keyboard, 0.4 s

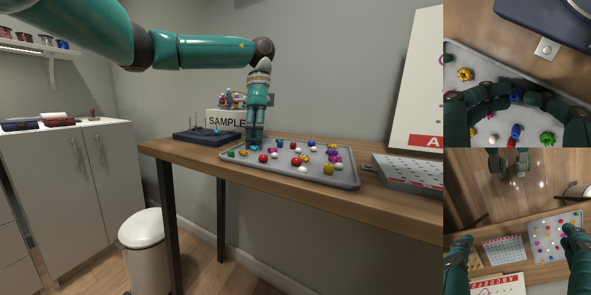R 169 -121 132, 0 100 0, -70 0 71, 126, tips 0 -75 146, 12 74 147, -12 74 147. L 86 116 419, -5 97 -22, 24 22 94, 15, tips 0 17 129, 12 -16 130, -12 -16 130. Base. Camera 924, 0 28 96, 100 0 0

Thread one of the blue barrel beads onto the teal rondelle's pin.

L> f1 x13 thumb 0 -8 0 index 0 7 0 middle 0 7 0
